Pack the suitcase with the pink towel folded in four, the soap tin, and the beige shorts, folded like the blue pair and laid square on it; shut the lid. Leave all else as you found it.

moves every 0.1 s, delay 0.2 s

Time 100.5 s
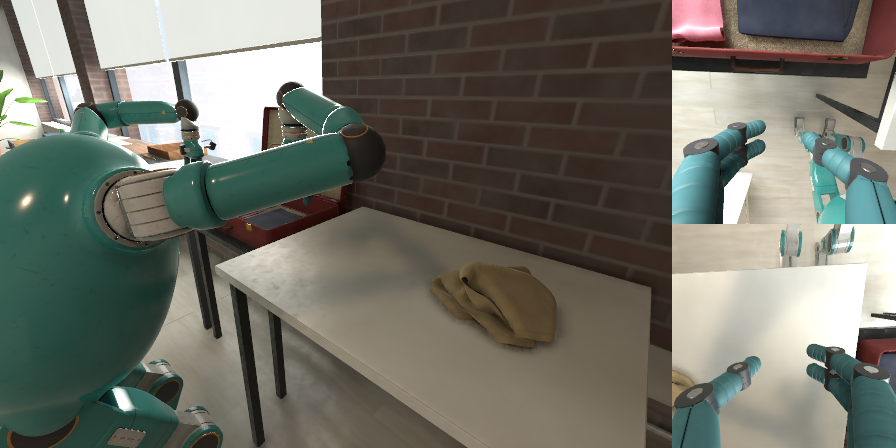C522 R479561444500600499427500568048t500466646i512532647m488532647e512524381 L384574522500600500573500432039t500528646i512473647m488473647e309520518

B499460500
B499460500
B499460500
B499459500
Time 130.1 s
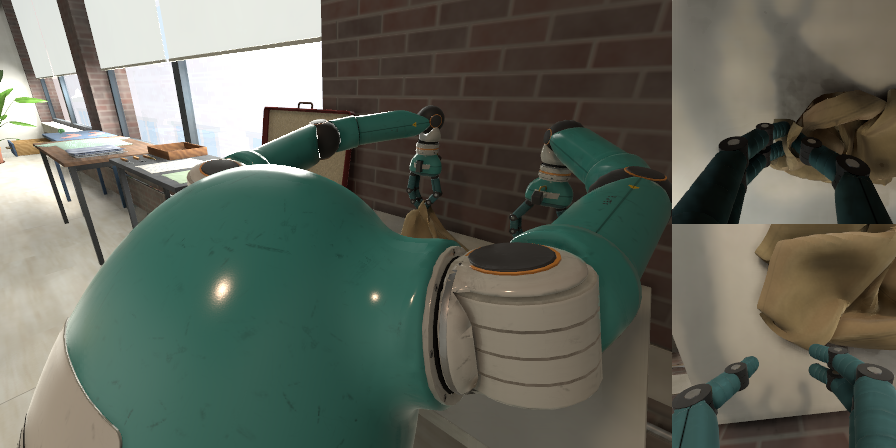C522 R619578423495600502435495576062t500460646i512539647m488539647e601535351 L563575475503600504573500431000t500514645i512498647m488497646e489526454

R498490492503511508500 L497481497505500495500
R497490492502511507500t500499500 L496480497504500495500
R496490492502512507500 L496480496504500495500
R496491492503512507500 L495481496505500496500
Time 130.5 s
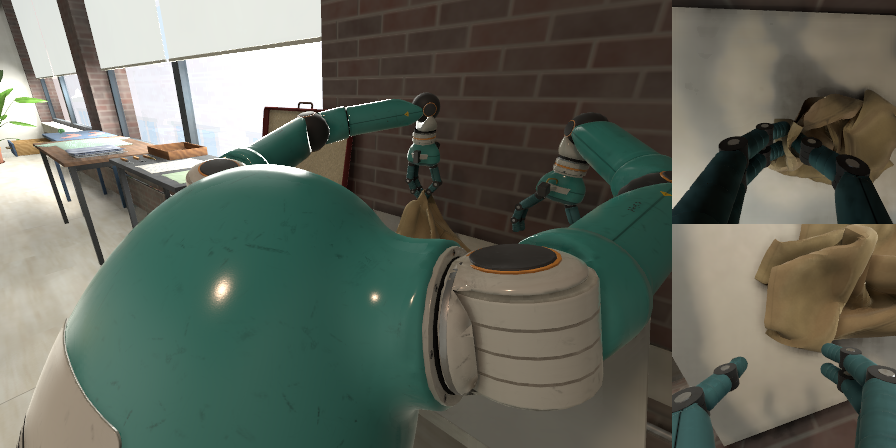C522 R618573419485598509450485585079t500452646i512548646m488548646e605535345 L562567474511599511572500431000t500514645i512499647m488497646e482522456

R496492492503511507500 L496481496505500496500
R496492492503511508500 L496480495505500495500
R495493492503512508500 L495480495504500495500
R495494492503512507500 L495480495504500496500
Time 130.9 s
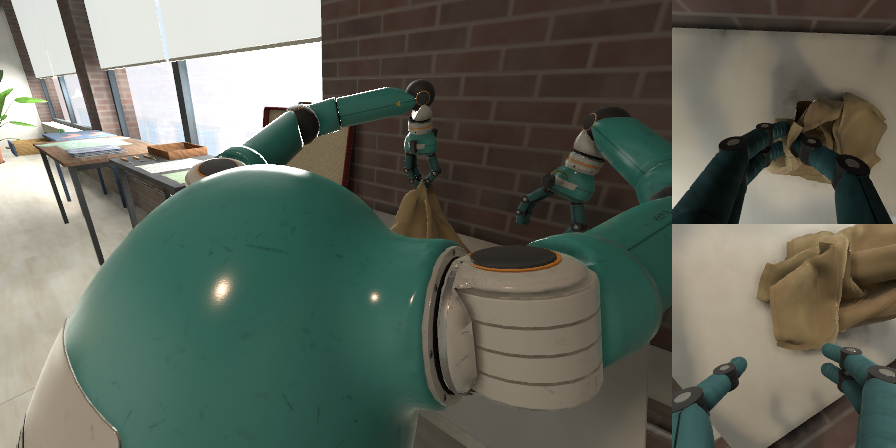C522 R616569416476596516468477592079t500451646i512548646m488548646e609536338 L560558472518597519573500431000t500514645i512499647m488497646e476518457

R494495493503511507500e508502481 L495480495505500496500
R494495493502511507500 L495480494505500495500
R494496492502512507500 L494480495505500495500
R494497492503511508500 L494480495505500495500
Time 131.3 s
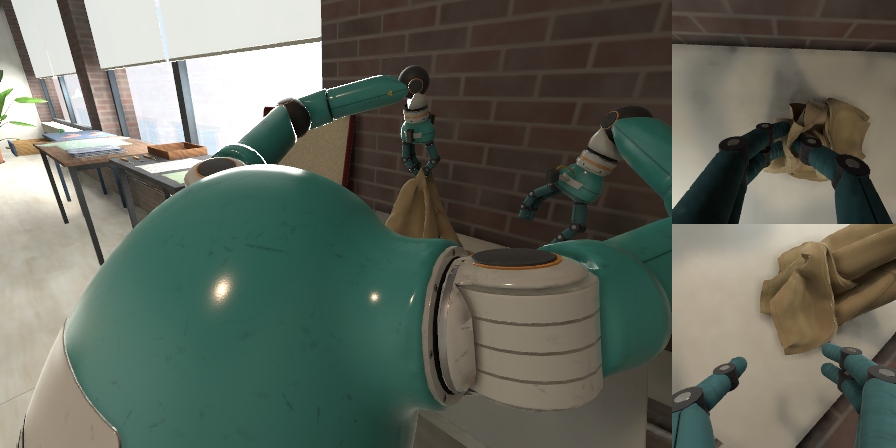C522 R613567413470592525487470595079t500451646i512548646m488548646e613538329 L558550470524594526572500431000t500514645i512499647m488497646e471514457

R494498492503511509500 L494479494504500496500
R494498493501510510500 L494479493504500496500
R493499493500508511500 L494479493505500496500
R492499494500507511500 L493480493505500495500
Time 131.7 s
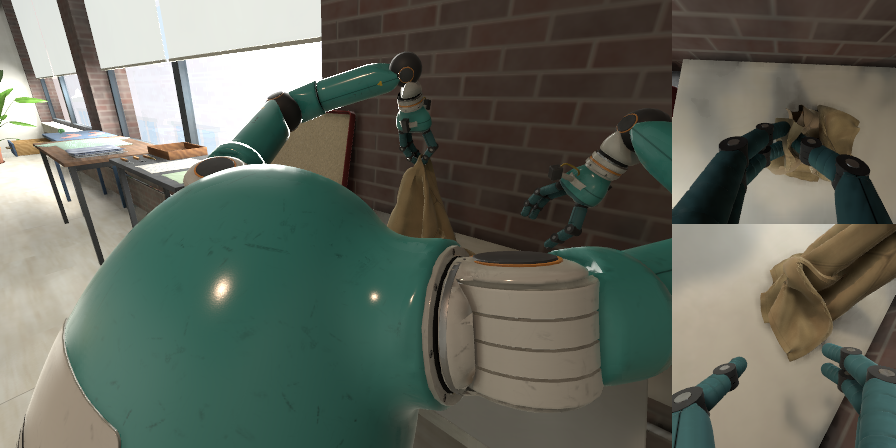C522 R610565410464587534508467594079t500451646i512548646m488548646e615541321 L556541468531590532572500431000t500514645i512499647m488497646e467511457

R492500494500508511500 L493479492504500495500
R490499495500508512500 L492479492504500496500e489489497
R490500495500508512500 L492479491505500496500
R489500496500507511500 L491479490505500496500
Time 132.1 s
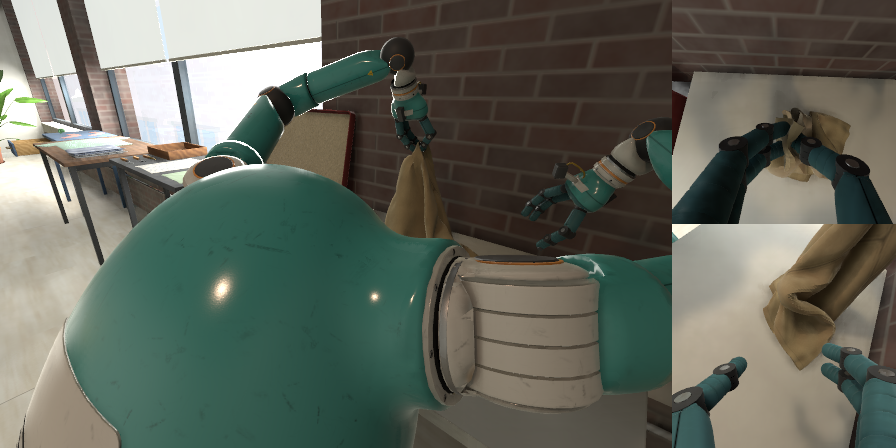C522 R606565407454580538524470592079t500451646i512548646m488548646e616544316 L553531464537585539573500431000t500514645i512499647m488497646e463507456

R488500497500507511500 L491478490504500496500
R488500497500508512500e501506484 L490479490504500495500
R487500496500508512500 L490478489505500495500
R486499497500508512500 L490478488505500496500
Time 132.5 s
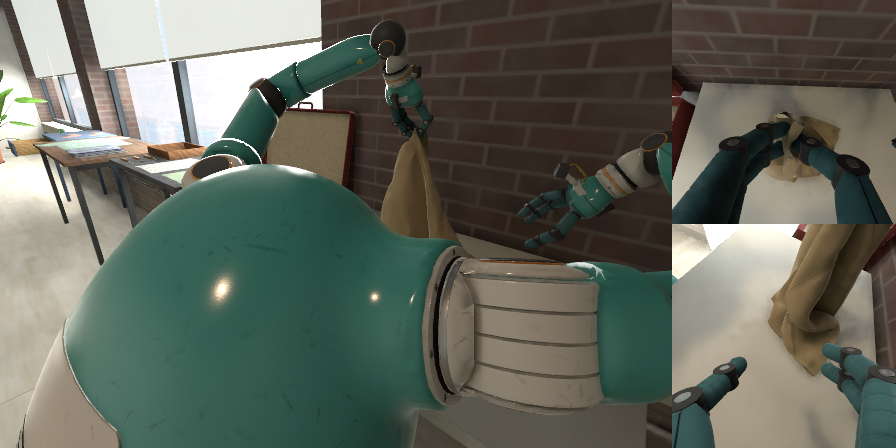C522 R601565406445571544539476589079t500451646i512548646m488548646e617547310 L550522460542579544573500431000t500513645i512499647m488497646e458504455

R486500498500508512500 L489479487504500496500
R486501498500507511500 L489478488504500495500
R485500498500507511500 L489478488505500495500
R484500498500508512500 L488478486505500496500
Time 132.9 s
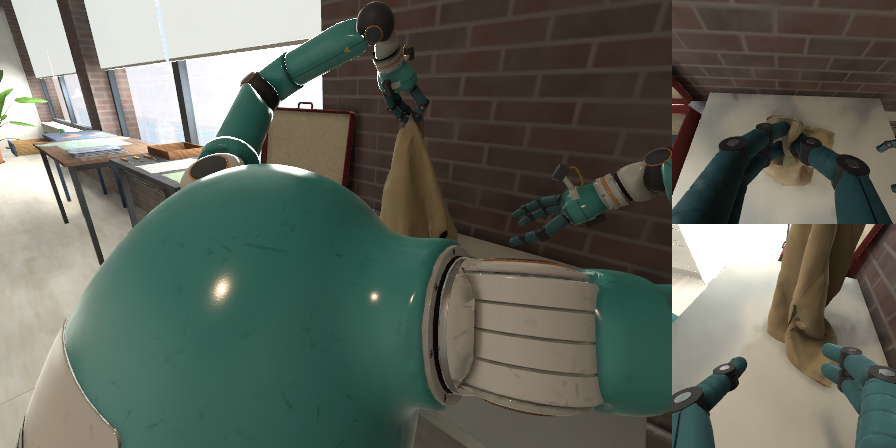C522 R595565405439561551554484583079t500451646i512548646m488548646e617550304 L545513455548573550573500431000t500513645i512499647m488497646e455500454

R484500498500508512500 L488478486504500496500
R484500498501508511500 L488477486504500496500
R484500499500507511500 L488479487504500496500
R490500499500504507500 L493487492503500497500
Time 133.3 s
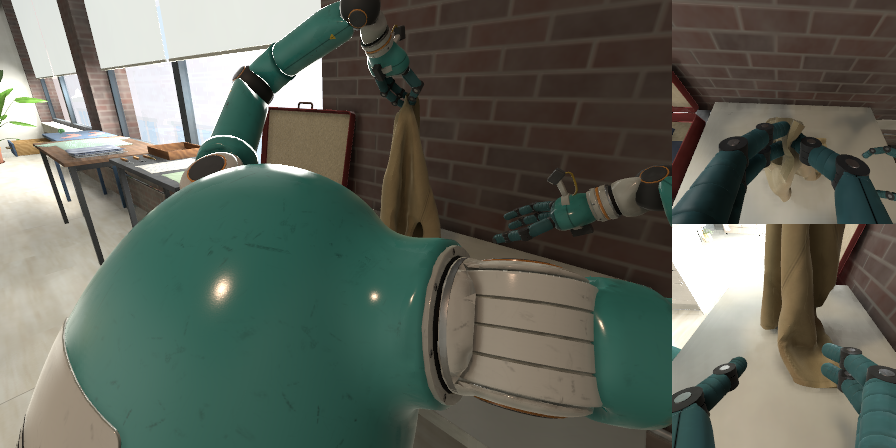C522 R588564404436551558565495576079t500451646i512548646m488548646e617554297 L540503450552565555572500431000t500513645i512499647m488497646e452497452

hold
R500500500
hold
hold
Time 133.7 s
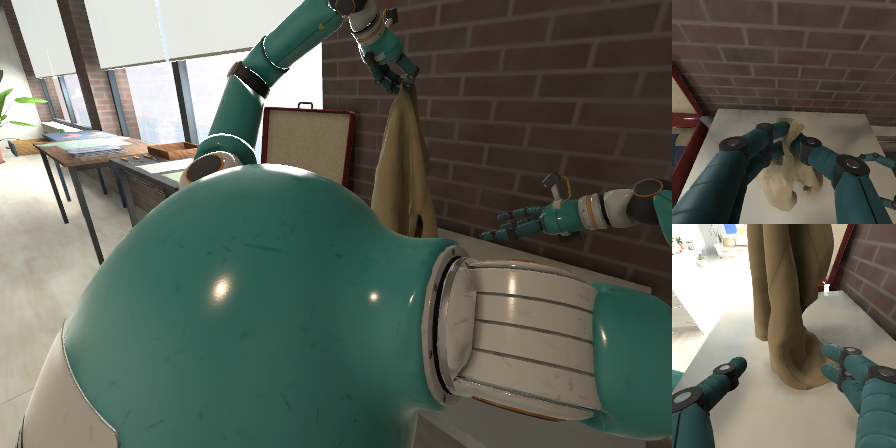C522 R584564404435545561569500572079t500451646i512548646m488548646e616555295 L538498447554562557572500431000t500513645i512499647m488497646e451496451

hold
hold
hold
hold
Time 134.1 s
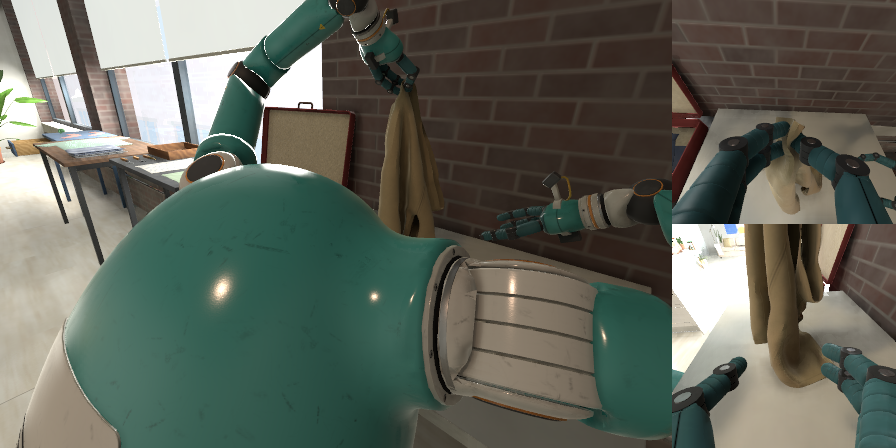C522 R584564404435545561569500573079t500451646i512548646m488548646e616555295 L538498447554562557572500431000t500513645i512499647m488497646e451496451

hold
hold
hold
hold
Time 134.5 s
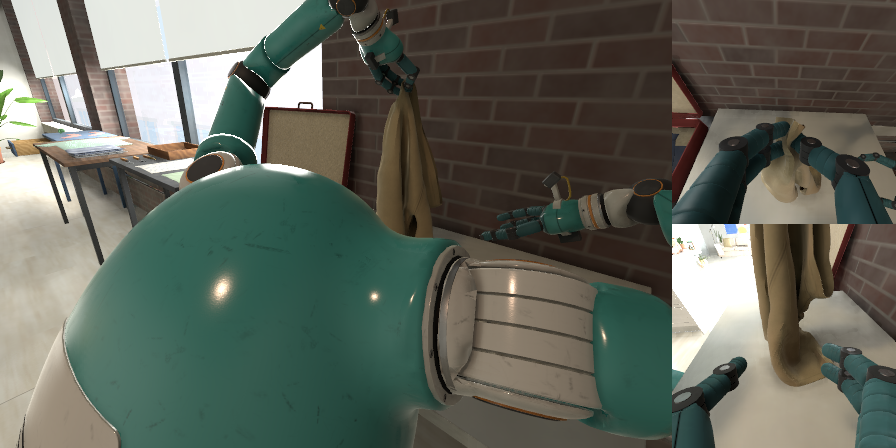C522 R584564404435545561569500573079t500451646i512548646m488548646e616555295 L538498447554562557572500431000t500513645i512499647m488497646e451496451

hold
hold
hold
hold
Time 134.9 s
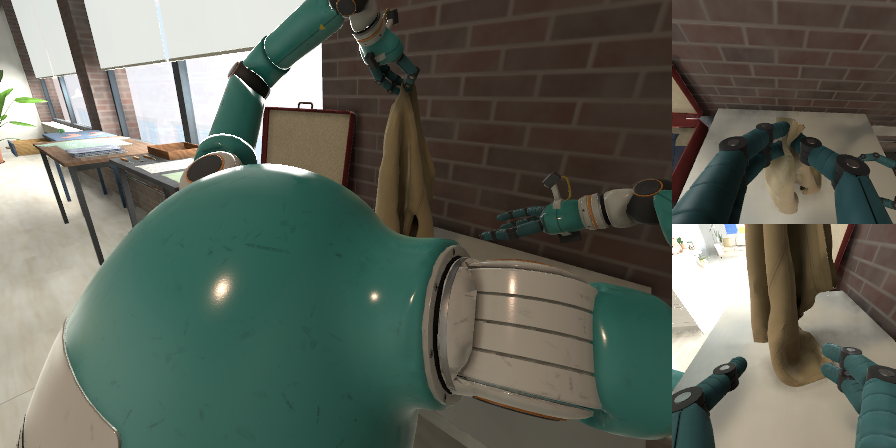C522 R584564404435545561569500573079t500451646i512548646m488548646e616555295 L538498447554562557572500431000t500513645i512499647m488497646e451496451

hold
hold
hold
hold
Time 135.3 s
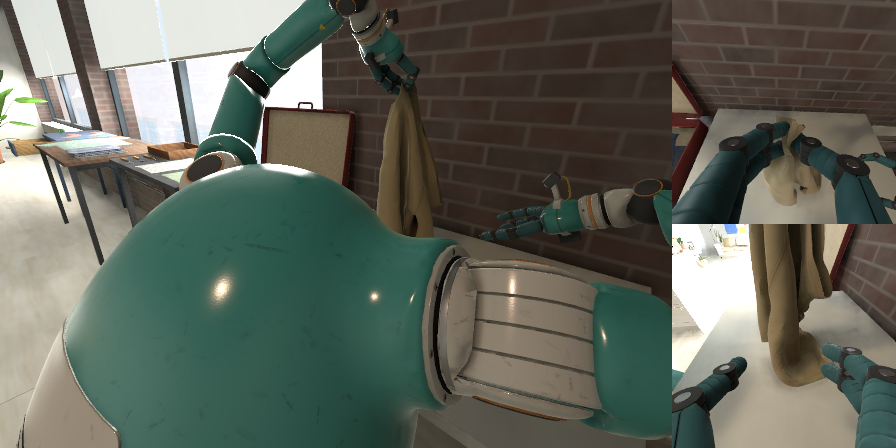C522 R584564404435545561569500573079t500451646i512548646m488548646e616555295 L538498447554562557572500431000t500513645i512499647m488497646e451496451

hold
hold
hold
hold
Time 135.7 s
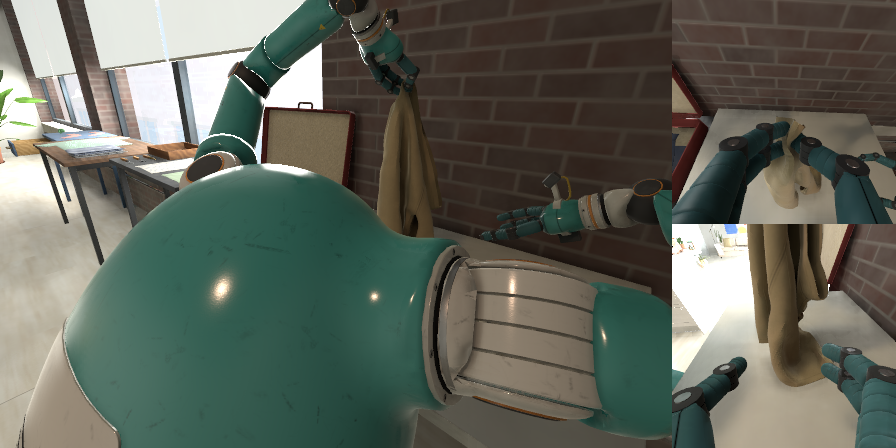C522 R584564404435545561569500573079t500451646i512548646m488548646e616555295 L538498447554562557572500431000t500513645i512499647m488497646e451496451

hold
hold
hold
hold
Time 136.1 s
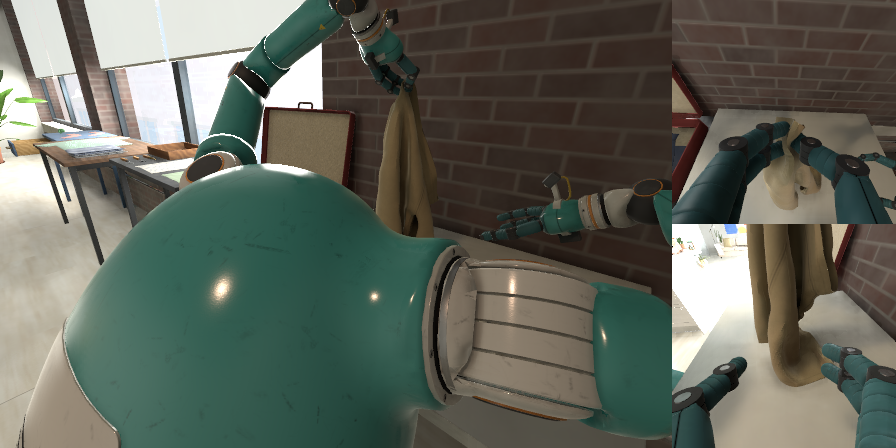C522 R584564404435545561569500573079t500451646i512548646m488548646e616555295 L538498447554562557572500431000t500513645i512499647m488497646e451496451

hold
hold
hold
hold
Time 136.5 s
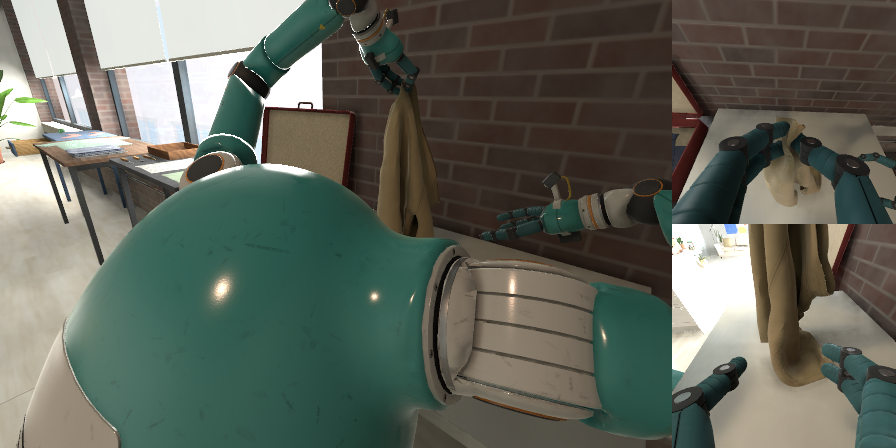C522 R584564404435545561569500573079t500451646i512548646m488548646e616555295 L538498447554562557572500431000t500513645i512499647m488497646e451496451

hold
hold
hold
hold
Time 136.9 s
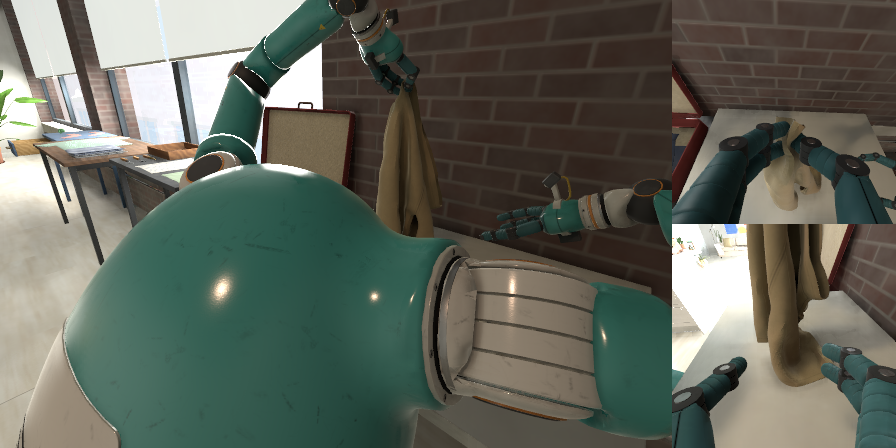C522 R584564404435545561569500573079t500451646i512548646m488548646e616555295 L538498447554562557572500431000t500513645i512499647m488497646e451496451

hold
hold
hold
hold
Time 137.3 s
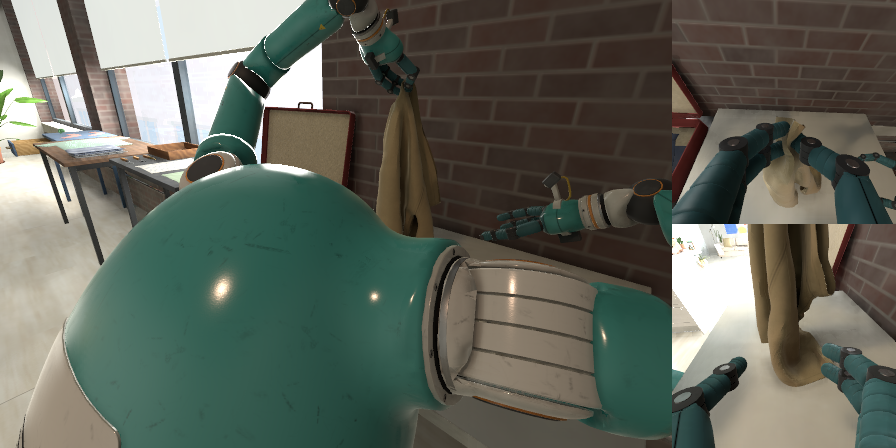C522 R584564404435545561569500573079t500451646i512548646m488548646e616555295 L538498447554562557572500431000t500513645i512499647m488497646e451496451

hold
hold
hold
hold
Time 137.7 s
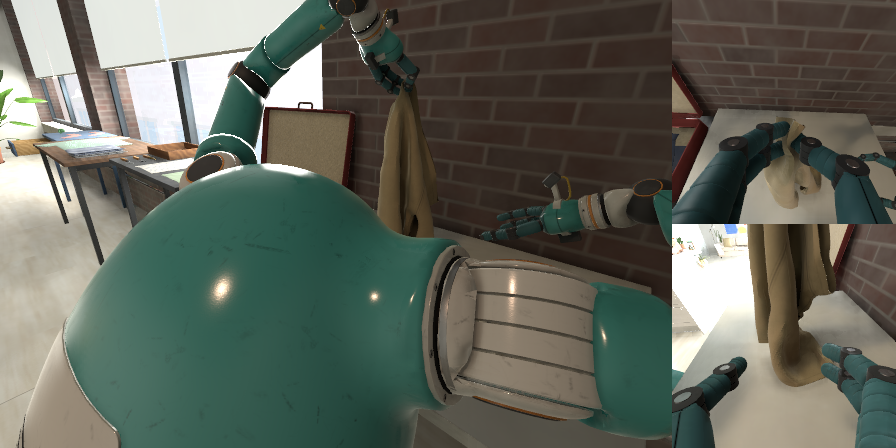C522 R584564404435545561569500573079t500451646i512548646m488548646e616555295 L538498447554562557572500431000t500513645i512499647m488497646e451496451

hold
hold
hold
hold
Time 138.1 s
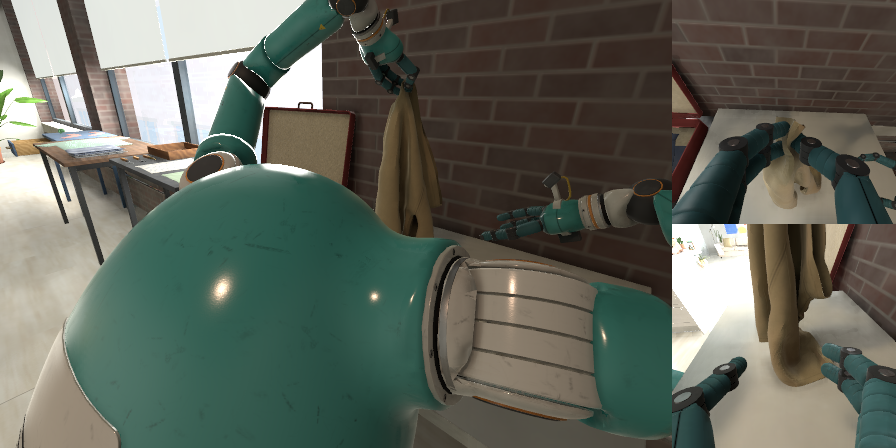C522 R584564404435545561569500573079t500451646i512548646m488548646e616555295 L538498447554562557572500431000t500513645i512499647m488497646e451496451

hold
hold
hold
hold
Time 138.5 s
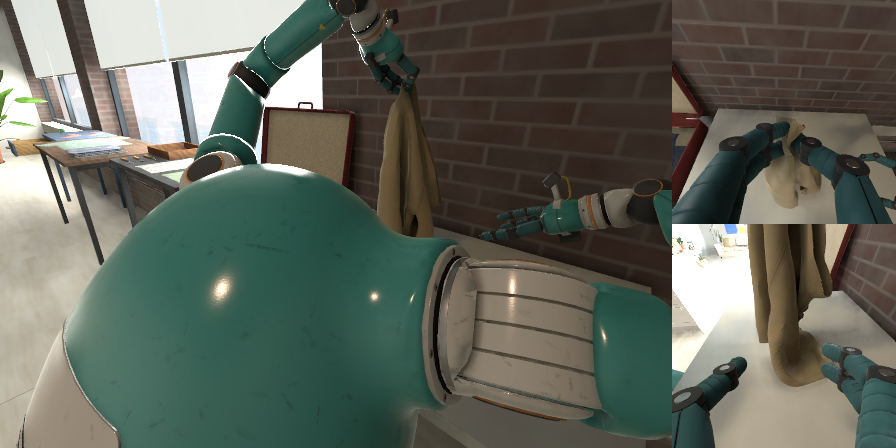C522 R584564404435545561569500573079t500451646i512548646m488548646e616555295 L538498447554562557572500431000t500513645i512499647m488497646e451496451

hold
hold
hold
hold
